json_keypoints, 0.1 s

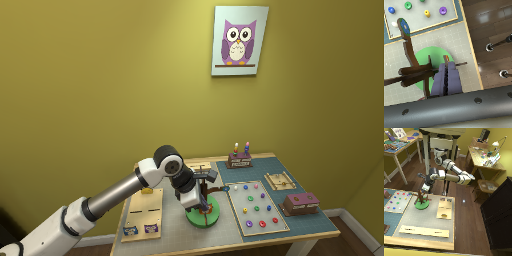R 554 -172 123, -11 -44 -89, -97 25 -1, 3. Base. Camera 256 -29 606, 82 -28 -50, -32 -95 0
{"arm": {"points": [567.2, -119.3, 229.6, 565.5, -175.0, 122.7, 542.8, -169.1, 122.6]}, "base": [0.0, 0.0, 0.000]}

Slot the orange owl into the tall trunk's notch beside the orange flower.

{"arm": {"points": [567.2, -119.4, 219.5, 563.9, -174.6, 112.6, 544.5, -169.5, 112.4]}}
